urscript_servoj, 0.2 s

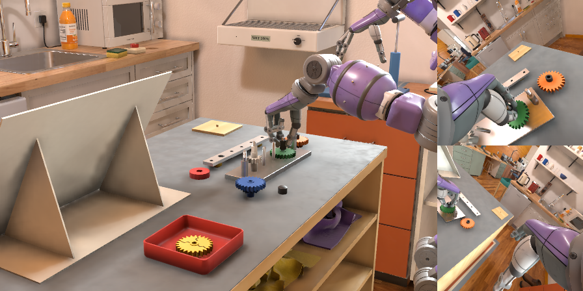R joints 156 17 -80 126 -87 99 -71, 353 38 215, 0 0 -100, 100 0 0, 96, tips 15 -12 123, 21 106 124, 4 106 125, -13 107 122. L joints 58 74 -14 113 75 -70 10, 502 345 50, 0 -1 -100, -96 29 0, 7, tips 15 -34 124, 24 -55 126, 6 -57 126, -10 -41 59. Torso joints 353. Base. Camera 208 1703 489, 31 -90 -31, -95 -32 -1
servoj([2.7152, 0.2884, -1.3904, 2.1985, -1.5165, 1.7358, -1.2311]) # right
rq_move(0) # right
set_thumb([0.015, -0.012, 0.123]) # right
set_index([0.021, 0.106, 0.124]) # right
set_middle([0.004, 0.106, 0.125]) # right
set_ring([-0.013, 0.107, 0.122]) # right
servoj([1.0068, 1.2885, -0.2458, 1.9645, 1.3087, -1.2269, 0.1775]) # left
rq_move(236) # left
set_thumb([0.015, -0.034, 0.124]) # left
set_index([0.024, -0.055, 0.126]) # left
set_middle([0.006, -0.057, 0.126]) # left
set_ring([-0.010, -0.041, 0.059]) # left
set_torso([0.353])
set_base([0.000, 0.000, 0.0000])

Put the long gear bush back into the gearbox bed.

servoj([0.9967, 1.2894, -0.2457, 1.9653, 1.3044, -1.2172, 0.1779]) # left
rq_move(255) # left
set_thumb([0.017, -0.039, 0.123]) # left
set_index([0.023, -0.051, 0.125]) # left
set_middle([0.006, -0.054, 0.124]) # left
set_ring([-0.010, -0.041, 0.060]) # left
